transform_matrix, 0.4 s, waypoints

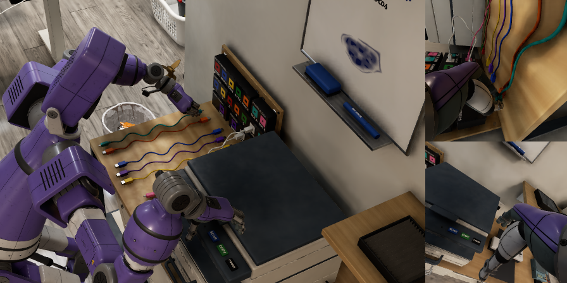R 340 -481 459, 0 0 -100, 100 0 0, 96, tips 15 -12 123, 21 106 124, 4 106 125, -13 107 122. L 632 339 34, 71 5 -71, -7 100 0, 0, tips 15 -36 124, 16 -58 126, 7 -44 65, -10 -41 57. Base. Camera -61 -1308 1675, 30 64 -71, 92 -38 4
right matrix: 0.000 1.000 -0.001 0.340 1.000 0.000 0.001 -0.481 0.001 -0.001 -1.000 0.459; gripper: 0.096; thumb: 0.015 -0.012 0.123; index: 0.021 0.106 0.124; middle: 0.004 0.106 0.125; ring: -0.013 0.107 0.122
left matrix: -0.705 -0.074 0.706 0.632 -0.051 0.997 0.053 0.339 -0.708 0.002 -0.707 0.034; gripper: 0.000; thumb: 0.015 -0.036 0.124; index: 0.016 -0.058 0.126; middle: 0.007 -0.044 0.065; ring: -0.010 -0.041 0.057
base: 0.000 0.000 0.000

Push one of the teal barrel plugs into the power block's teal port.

right matrix: 0.000 1.000 -0.001 0.341 1.000 0.000 0.001 -0.481 0.001 -0.001 -1.000 0.459
left matrix: -0.705 -0.073 0.706 0.639 -0.052 0.997 0.052 0.265 -0.708 0.000 -0.706 0.094; thumb: 0.017 -0.048 0.120; index: 0.019 -0.042 0.121; middle: 0.007 -0.045 0.062; ring: -0.010 -0.042 0.056
